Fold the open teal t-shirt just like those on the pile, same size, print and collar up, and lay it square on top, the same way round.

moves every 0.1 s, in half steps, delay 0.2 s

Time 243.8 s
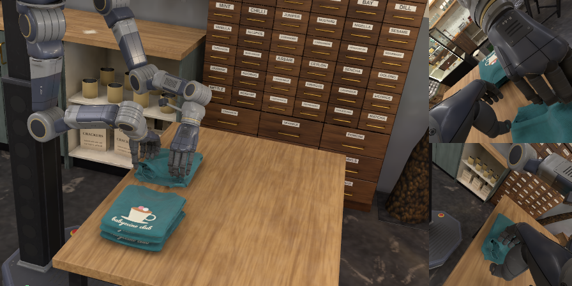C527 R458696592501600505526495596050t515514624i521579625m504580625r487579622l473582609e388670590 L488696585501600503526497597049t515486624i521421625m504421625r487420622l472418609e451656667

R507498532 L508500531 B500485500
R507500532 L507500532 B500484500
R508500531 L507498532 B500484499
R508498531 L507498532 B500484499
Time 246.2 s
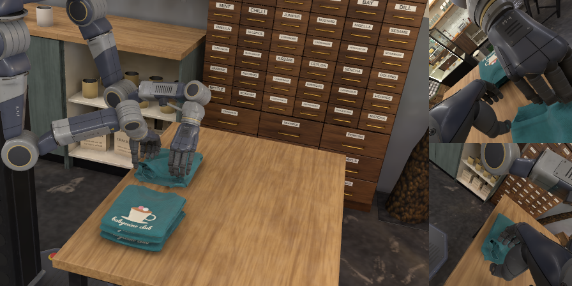C527 R458696592501600505526495596050t515514624i521579625m504580625r487579622l473582609e384670544 L488696585501600503526497597049t515486624i521421625m504421625r487420622l472418609e434664643

R506498527 L506500527 B500486500
R505500526 L506498527 B500486500
R507500524 L505498526 B500487500
R506498523 L504500524 B500488500
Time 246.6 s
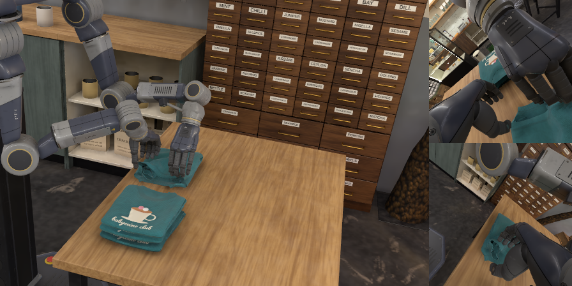C527 R458696592501600505526495596050t515514624i521579625m504580625r487579622l473582609e386669537 L488696585501600503526497596049t515486624i521421625m504421625r487420622l472418609e432664638

R506498523 L506500523 B500488500
R504500524 L506498523 B500489500
R504500521 L504498521 B500489499
R503498519 L503500519 B500490499
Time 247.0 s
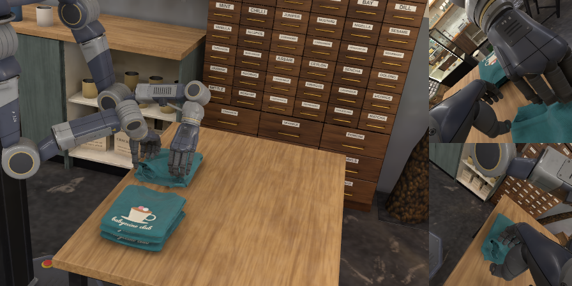C527 R458696592501600505526495596050t515514624i521579625m504580625r487579622l473582609e388668532 L488696585501600503526497596049t515486624i521421625m504421625r487420622l472418609e430664634

R502498518 L502500518 B500491500
R504500517 L504498517 B500491500
R504500517 L504498517 B500491500
R502498513 L503498515 B500492500
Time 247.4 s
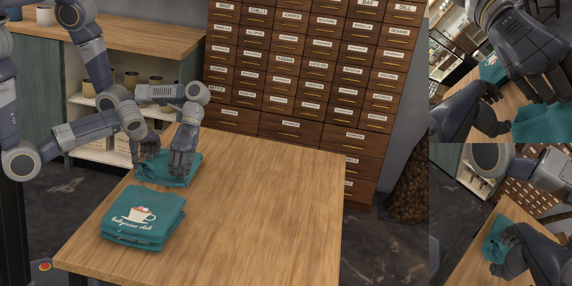C527 R458696592501600505527495596050t515514624i521579625m504580625r487579622l473582609e390668528 L488696585501600503526497596049t515486624i521421625m504421625r487420622l472418609e429664631

R501498512 L502500513 B500494500
R501500512 L501500512 B500494500
R502500511 L502498511 B500495500
R501498509 L501498509 B500495500
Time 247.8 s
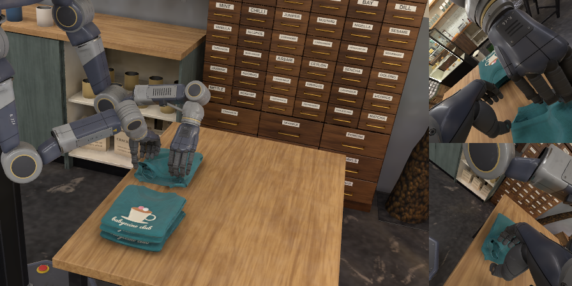C527 R458696592501600505526495596050t515514624i521579625m504580625r487579622l473582609e391667525 L488696585501600503526497596049t515486624i521421625m504421625r487420622l472418609e429664628

R500498507 L500498507 B500496500
R500498507 L499500506 B500497500
L499498503 B500498500
R499500503 L499498503
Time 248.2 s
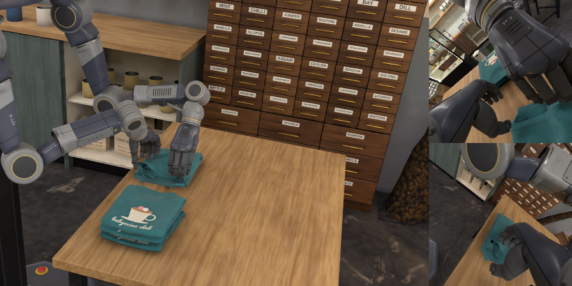C527 R458696592501600505527495596050t515514624i521579625m504580625r487579622l473582609e392667523 L488696585500600503526497596049t515486624i521421625m504421625r487420622l472418609e428664627

L499498503 B500499500
hold
hold
hold
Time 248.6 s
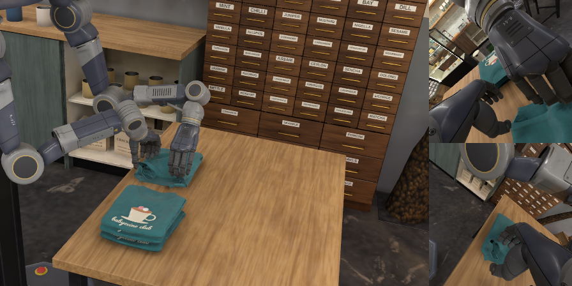C527 R458696592501600505527495596050t515514624i521579625m504580625r487579622l473582609e392666522 L488696585501600503526497596049t515486624i521421625m504421625r487420622l472418609e428664626

R498500504t500504500i500499500m500499500r500497500l500497500 L499500503t500498500i500501500r500505500l500505500
R498502508500498500500t501510499i500496500m500498500 L503502508500498500500t501493500i500504500m500502500
R498504511t500504500i500499500m500499500r500498500 L502504511t500497500i500503500m500503500r500503500l500502500
R496504512t501508499i500495500m500497500 L502504511t500495500i500503500m500502500r500501500l500501500
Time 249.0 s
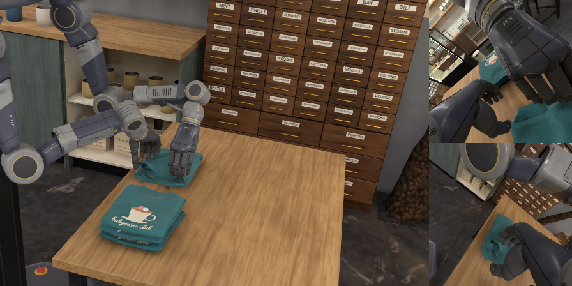C527 R458696592501600505527495596049t515515624i521579625m504579625r487579622l473581609e392666522 L488696585501600503526497596049t515485624i521421625m504421625r487421622l472420609e428664626

R496506512502500499500t500496500i500499500m500498500 L503508512t501488498i500507499m500504499
R496508512 L506510513t500498500i500502500m500501500
R496512512502500499500 L506512513t500503500i500499500m500502500
R496514512 L504514514502500499500
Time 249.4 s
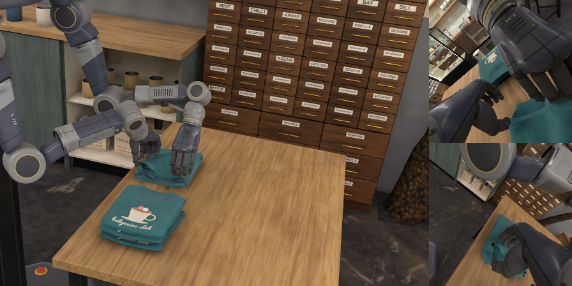C527 R458697595501600505526495596038t516523624i521575625m504576625r487577622l473579609e393666523 L490698588500600503526497597037t515477624i521426625m504424625r487425622l472423609e428664627

R496516512 L503518512i500499500
R495520511502500499500 L503522508
R497520507 L502522506
R498520504 L501520504
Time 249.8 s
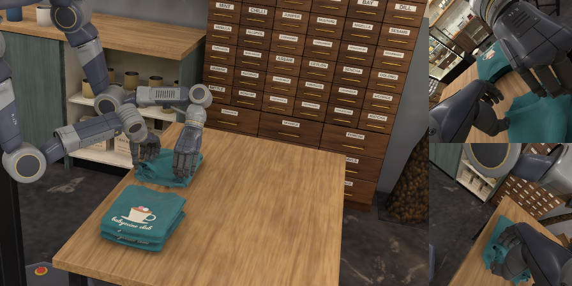C527 R458701598502600506526494596043t515517624i521576625m504576625r487577622l473579609e393666523 L491701591501600503525497597039t515480624i521426625m504426625r487425622l472423609e429664628

R497520502 L498518501
R497518502 L498516501
R498516501 L498514501
R498514501 L497512499
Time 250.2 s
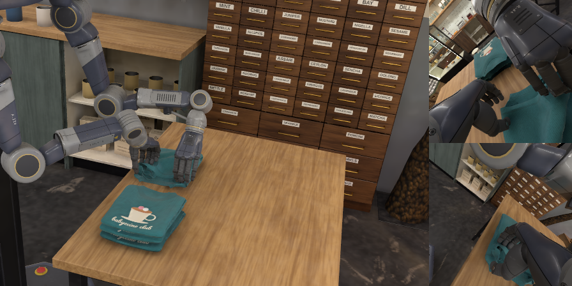C527 R457705599502600507526493596043t515517624i521576625m504576625r487577622l473579609e392667524 L492706592501600503526497597039t515480624i521426625m504426625r487425622l472423609e428664628

R497512499 L497510499
R497510499 L497508499
hold
R499500498
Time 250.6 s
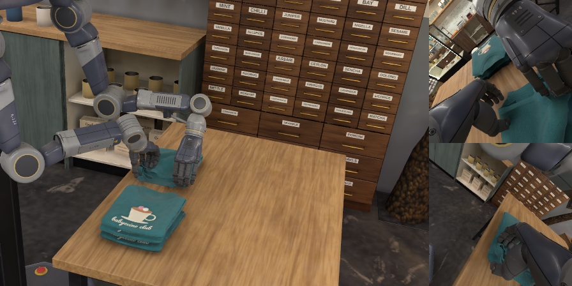C527 R457709600502600507526493596043t515517624i521576625m504576625r487577622l473579609e392667524 L492709592501600503526497597039t515480624i521426625m504426625r487425622l472423609e428664628

hold
Lt500501501
hold
hold
Rm501500500 L499498498
R498500497 L498498497
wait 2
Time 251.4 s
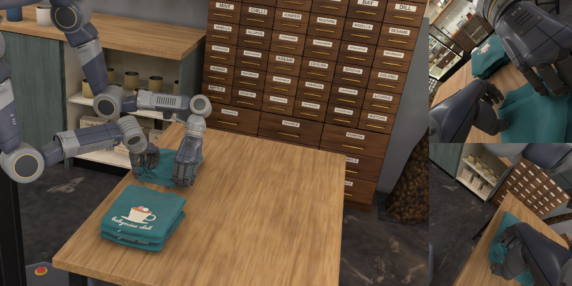C527 R457710599502600507526493596043t515517624i521576625m504576625r487577622l473579609e391667524 L492710592501600503526497597040t515481625i521426625m504426625r487425622l472423609e428664628

R497498499
Lt500499499
Rm499500500
R497502499 L497500499
R497506499 L497502499
R498508501
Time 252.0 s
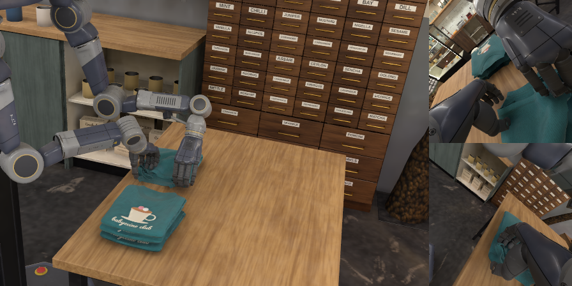C527 R457710599502600507526493596043t515517624i521576625m504576625r487577622l473579609e391667524 L492710592501600503526497597040t515481624i521426625m504426625r487425622l472423609e428664628

R498510501
R499510498 L499502498t500500501
R497512499
Ri500501500 L498502501
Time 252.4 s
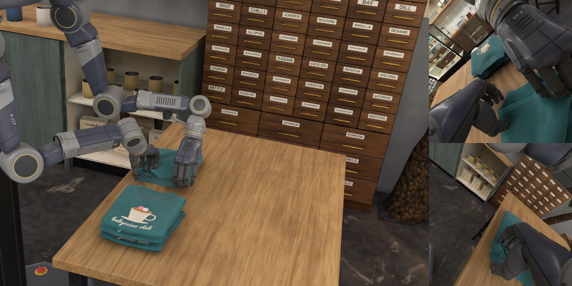C527 R457711599502600507526493596043t515517624i521576625m504576625r487577622l473579609e391667524 L492710592501600503526497597040t515481624i521426625m504426625r487425622l472423609e428664628

Rm500501501 L498502501
Ri499502500
L500502500
L500504500
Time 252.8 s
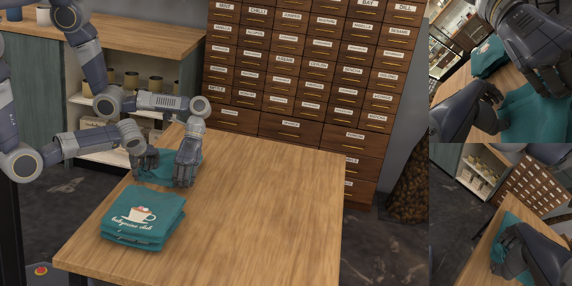C527 R457711600503600508525492596043t515517624i521575625m504576624r487577622l473579609e391667524 L492711591501600503526496597040t515481625i521426625m504426625r487425622l472423609e428664628

Ri500502501m500502502
Rr501500499
hold
Lt500499499
hold
Ri500502500m500502501r499500501
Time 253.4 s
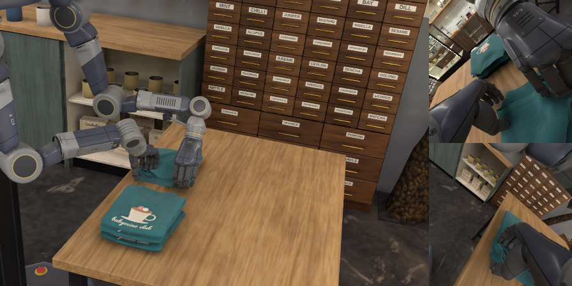C527 R457711600503600508525492596043t515517624i521576626m504576625r488577621l473579609e391667524 L492711591501600504526496597040t515481624i521426625m504426625r487425622l472423609e428664628

hold
Rm500503501
Rt500501501i500499500m500501501r500496500l500496500 L497502499500500500500
Rt500505500i500497500m500499500r500494500l500493500 L497502499502500499500
Rt500501500i500499500m500500501r500497500l500497500 L497502499503500498500r500504500l500504500
R498510497498500501500t500508499i500495499m500498500r500496500l500496500 L499504498504500499500t501494500i500503500m500501500r500506500l500505500
Rt500502500i500497500m500497501r500501500l500501500 Lt500497500m500503500r500502500l500502500
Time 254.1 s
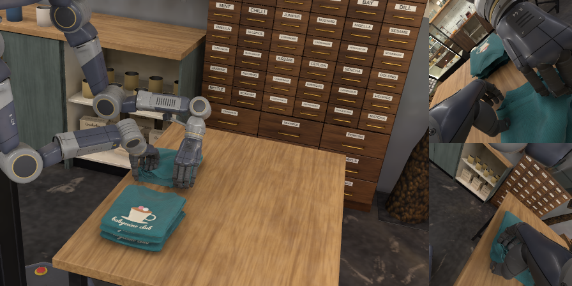C527 R457711600503600508525492596041t515519624i521575625m504575625r487573622l473575609e391667524 L492711592501600504525495597040t515481624i521426625m504426625r487425622l472423609e428664628

Rt500507499i500496499m500499500r500498500l500498500 L499502498502500499500t501494500i500503500m500501500r500503500l500503500
R498510497499500503500t501515497i500490499m500496500r500498500l500498500 L497502499503500498500t501485497i500507498m500504499r500503500l500503500
Rt502523493i499486497m500493499r500497500l500497500 L497504499t502475493i499512497m500506498
R497510495498500501500t502520494i499487497m500493499r500497500l500497500 L498506497503500501500t502477493i499512497m500507498r500503500l500503500
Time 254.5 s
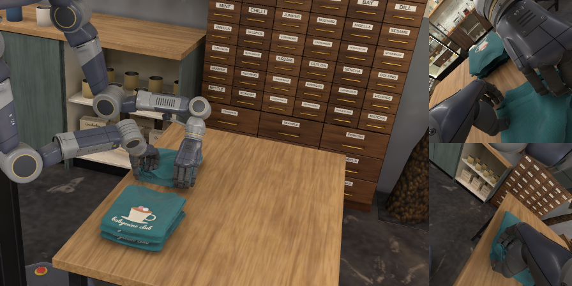C527 R458711600503600508525491596034t515524624i521573625m504574625r487571622l473573609e391667524 L492711592502600507525493596035t515479624i521429625m504428625r487429622l472427609e428664628

R495512496500500500500t501511497i500490498m500494500r500496500l500496500 L498504497503500501500t501485496m500506500r500503500l500503500
Rt500502500i500495499r500496500l500496500 L499502498503500498500t501494499i500505499m500505500r500504500l500504500
Rt499498502i500496500m500496501r500496500l500496500 L497502499503500498500i500505500r500504500l500504500
R494510494501500502500t499496502i500498500r500496500l500496500 Lt500500501i500504500m500503500r500504500l501505500
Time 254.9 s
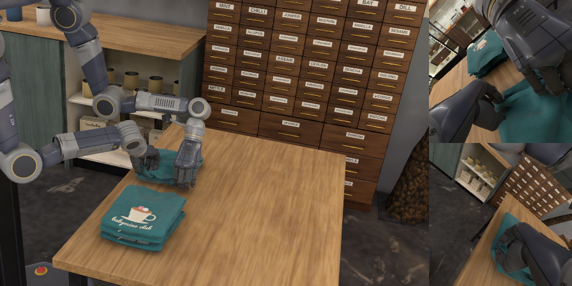C527 R458712600503599510525489596005t517545619i521562623m504568623r487567622l473569609e390667524 L492712592502600510525490596006t516457619i520439623m504434623r488434622l472432609e428664628

Rt499494503i500500501m500498501 Lt499503502i500502501m500501501r500504500
Rt499493502r500497500l500497500 L498504501t499505503i500501501l500503500
R496512498497500502500t499493502i500501501m500499501 Lt499506502r500503500l500502500
R496512498r500498500 Lt499506502m500501500l500503500
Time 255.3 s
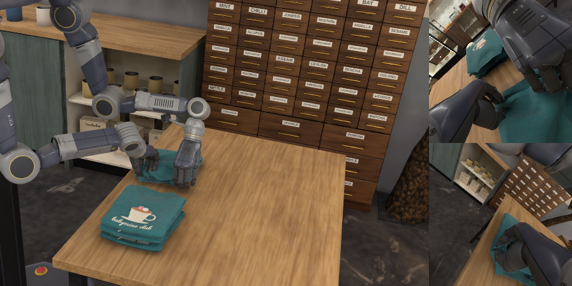C527 R458712600504599512525487596007t516541621i521561624m504566624r487562622l472564609e389668524 L492712591503599511525489596005t516458620i520439624m504437624r488439622l473437609e427665628

Rt500496501l500499500 Lt499506502i501500500r500502500
Rt500497501i500502501 Lt499506502
Lt499507502i500499500
Rt500498501
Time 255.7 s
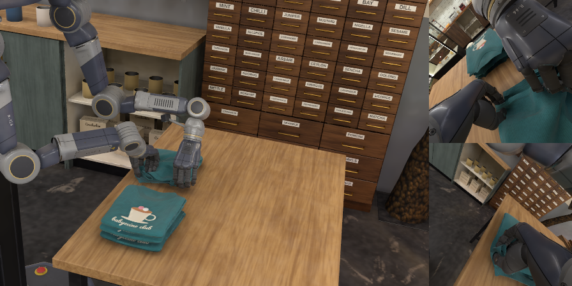C527 R458712600504599512525488596015t515533623i521561624m504566624r487560622l472562609e389667524 L492712591503599511525489596007t516461622i521439625m504437625r488442622l473441609e427665628

Rm500500501
Lt500506502
Rm500499501
hold
hold
Rr500499500
hold
hold
Rl500499500 Lt500506502i500499500
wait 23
R496510498t500499500l500501500 Lt500501501i500502500m500501500
R495506496t500497500i500504500m500501500r500504500l500505500 Lt500495499i500506499m500503500
R495502496499500503500t500494500i500507500m500503500r500509500l500509500 Lt501487495i500510497m500505498
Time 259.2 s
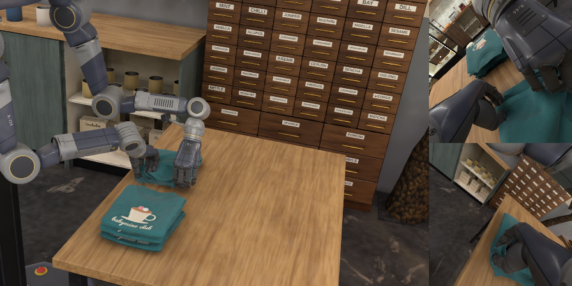C527 R458711600504599512525488596017t515531624i521561625m504566625r487559622l472561609e389667524 L492712591503599511525488596011t515464623i521437625m504438625r488442622l473441609e427665628

R495500496r500509500l500509500 Lt502481493i500512496m500506498r500501500l500501500
R496498493t500492500i501510501m500507501r500510500l500510500 Lm500505498
R493496490500500500500t500496500m500505501r500505500l500505500 Lr500501500
R492496491502500499500t500493500i501511500m500509500r500507500l500507500 Lt502484493i499511496m500505498r500502500l500501500
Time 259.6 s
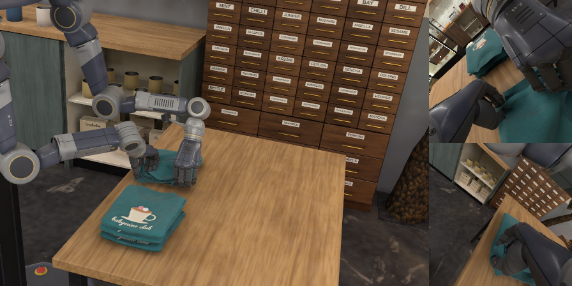C527 R457711599503599512525488596026t515527624i521567625m504568625r487567622l472569609e389668524 L492712592503599511525488596003t516460621i521442624m504441624r488443622l473441609e427665628

R493496493503500501500t500496500i500505500m501506500r500504500l500504500 Lt502483493l500502500
R493500493503500501500t500495500m501507500r500505500l500505500
R494504494m500503500 Lm500505499r500501500
R495506496m500499500 Li499512496m500506499
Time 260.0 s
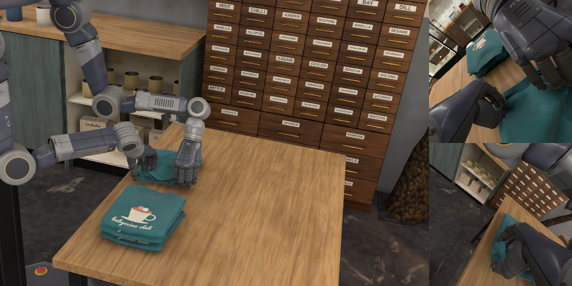C527 R456710597503599513525487596043t515520624i522578625m504577625r487575622l472577609e387668523 L492712592503599511525488596002t516459622i521442624m504441624r488445622l472443609e427665628

R496506498 Lr500501500
R499506498m500497500 Lt502482493i499513496r500501500l500501500
R499506498 Lt502482492m501506497r500501500
Rm500497500 Lt502481492i500513495m501507497r500502500l500502500
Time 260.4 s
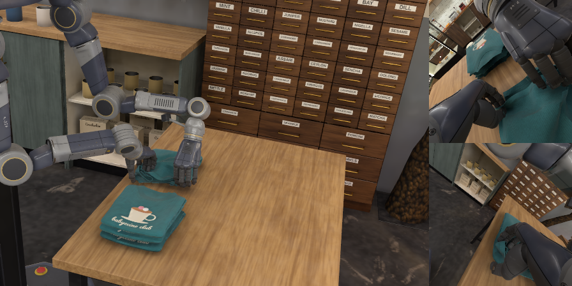C527 R455711597503599513525486596046t515517624i521578625m504579625r487578622l472580609e385669523 L492712592503599511525488596001t516459622i521442625m504442625r488446622l472444609e427665628

Rt500499500 Li500514495
R497506499500500500500
Rm500497500 L497506499
hold
Rt500499501
Lt502480491
Rm499498500
Rt500498500
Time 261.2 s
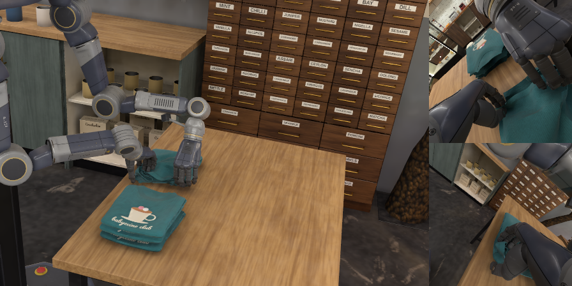C527 R455711597503599514525486596045t515517624i521578625m504577625r487578622l472580609e385669523 L492712592503599511525488596001t516459622i522443625m504443625r488448622l472446609e428665628

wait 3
Rm501499499
hold
hold
R497508499
hold
R497510499t500499500i500499500m500499500r500499500l501499500
R498510501502500499500t500503500i500498500m500500501r500495500l501494500
Rt500508499i500496499m500499500
R498510501504500499500t501516498i499493499m500497500l500496500
Rt501522496i499490499m500494499r500498500
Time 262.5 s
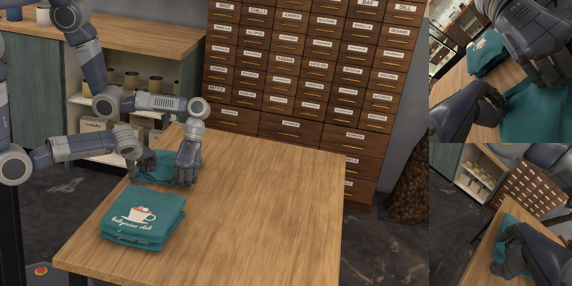C527 R455711597504599514526486596045t515516624i521576625m504576625r487575622l473576609e385669523 L492712591503599511525488596001t516459623i522443625m504443625r488448622l472446609e428664628

R498508504504500499500t501517496i500491499m500494499r500497500l500498500
R499506503504500499500t500506499m500494500r500495500l500495500
R498506501504500499500t500496502i500498500r500495500l500494500
R498508501504500499500t499494503r500495500
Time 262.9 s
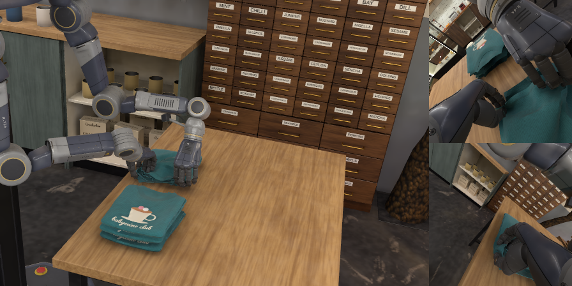C527 R456712598504598517525482595018t516537621i521568624m504572624r487571622l473573609e384669524 L492712592503599511525488596001t516459622i522443625m504443625r488448622l472446609e428665628

R498510501504500499500t500495502l500497500
R497510499504500499500m500498501r500497500l500498500
R498510501504500499500r500497500l500498500
R498512501504500499500m500498500
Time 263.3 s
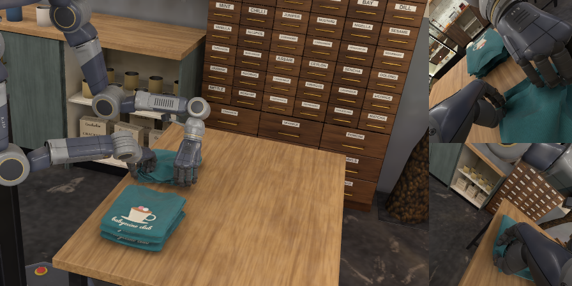C527 R456712598505598521525478594020t516533623i521567624m504569625r487566622l472567609e383669524 L492712591503599511525488596001t516459623i522443625m504443625r488448622l472446609e428664628

R498512501506500498500t500503499i500497500m500497499l500499500
R498512501506500498500t500505499i500496500m500497499l500499500 Ll500501500
hold
R498508501t500501500m500497500r500499500l500499500
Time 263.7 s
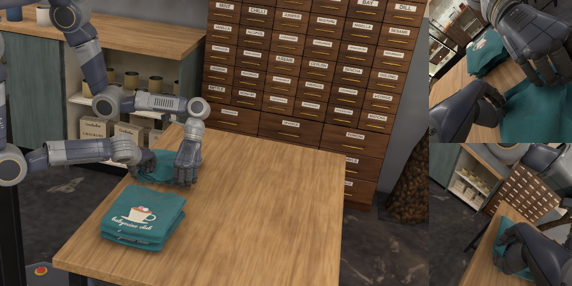C527 R456712598507596526525473593017t516534622i521565624m504568625r487564622l472566609e382669524 L492712591503599511525488596001t516459623i522443625m504443625r488448622l472446609e428664628

Rt500499501r500498500l500498500
Rt500497501i500499500m500498500
Rt499496501i500500501
hold
R497510499500500500500t500501500i500498499m500497500r500498499
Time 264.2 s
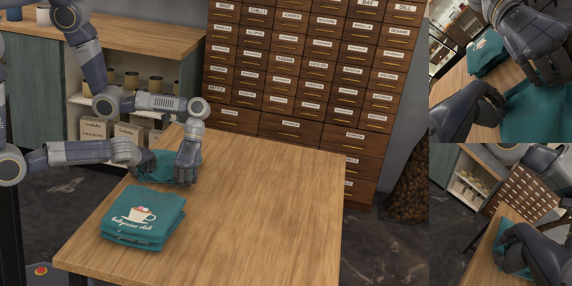C527 R456712599507596527525472593014t516536622i521564625m504567625r487562622l472564609e382669524 L492712591503599511525488596001t516459623i522443625m504443625r488448622l472447609e428665628

R497510499503500501500t500502500i500497499l500499500
R497512499503500501500t501509498i500494498m500495499
R498512501503500501500t502516495i500490497m500493498
Rt502516494i500489497m500492498l500499500
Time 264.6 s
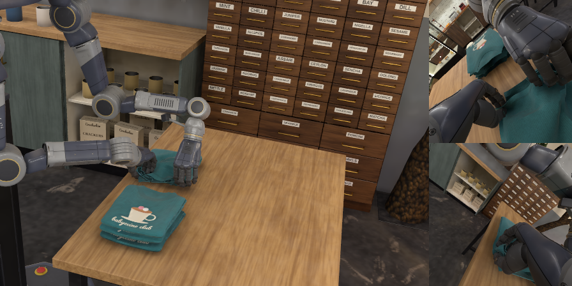C527 R456712599507596528525471592014t516536622i521563625m504566625r487561622l472563609e381669524 L492712591503599511525488596001t516459623i522443625m504443625r488448622l472447609e428664628

R496510501500500500500t502514494r500498500
R497510499500500500500i499491497m500493498l500498500
Rt501511495i499491497m500492498r500498500
Rt501511495i499490497
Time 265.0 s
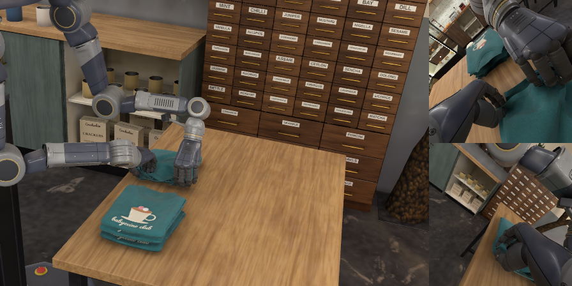C527 R456712599508595530524469592003t516544620i521560624m504564625r487560621l472562609e381669524 L492712592503599511525488596001t516459623i522443625m504443625r488448622l472447609e428664628

Rt501512495r500498500l500499500
Rm501492498l500499500
Rt502513495i499489496r500498500l500498500
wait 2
R497508499497500502500t502513494m500492498r500498500 L497502499501502502500
R496504501495500503500 L498500501
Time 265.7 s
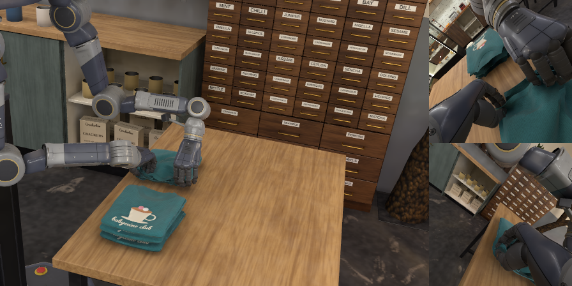C527 R456712599508595531524468592001t516544621i521559624m504562625r487558622l472558609e381669524 L492712591503599511525488596001t516459623i522443625m504443625r488448622l472447609e428664628

R496500501495500503500 L498496501
R498496501495500503500i500488496m500492497l500499500 L498492501r500501500
R497492502492500503500t502514494r501498500 L497488502497500499500
R497488502492500503500 L497486502m500506498
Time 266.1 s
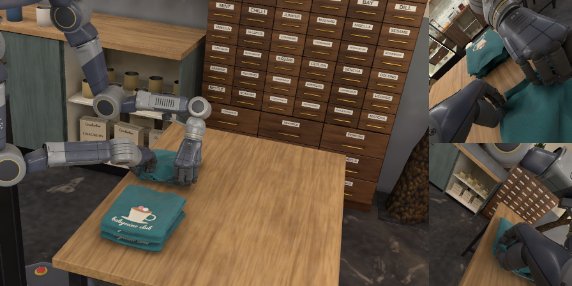C527 R456712599507595529525470592000t516545621i520559624m504561625r487557622l472558609e381669524 L492711592502599512526488596000t516459622i522443625m504443625r488448622l472447609e428664627

R499486503494500502500m501494498 L498484501498500501500
R499484503493500500500i499488496r500499500l501499500 L500484500498500501500
R499484503491500501500t502514494 L500484500497500499500t502480491m500506497
R499484503492500503500m500494498 L498484501
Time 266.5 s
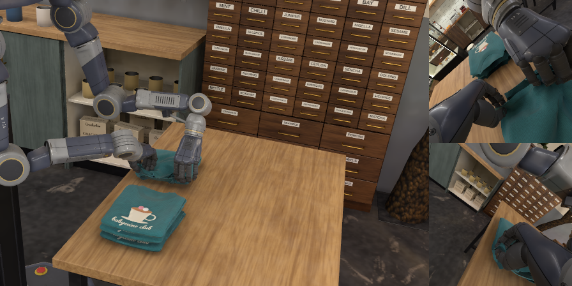C527 R456709599506597524525476594000t516545621i521559625m504558624r488555622l472557609e383669524 L492708592502599510526490596000t516459622i522443625m504444625r488449622l472447609e428664628

R498484504494500502500t502515493i499487495r500499500l500499500 L497486502498500501500
R498488504494500502500t502516493m500494498 L498488501
R499490503496500501500 L499490503498500501500
R498490501497500502500r500499500l500499500 L498492501
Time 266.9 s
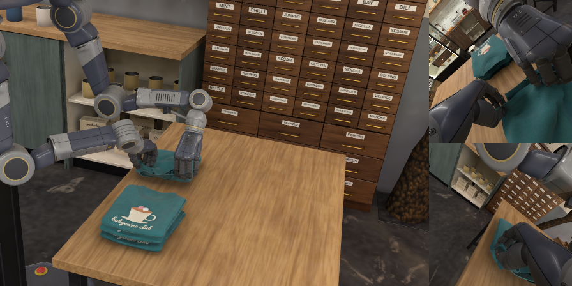C527 R456706600504598518526482595000t516545621i521558625m504557625r488554622l473556609e386668524 L492705592502600508526491596000t516458622i522443625m504444625r488449622l472447609e429664628

Ri499486495 L498494501
Rm500494497
hold
Rm501493498r500499500
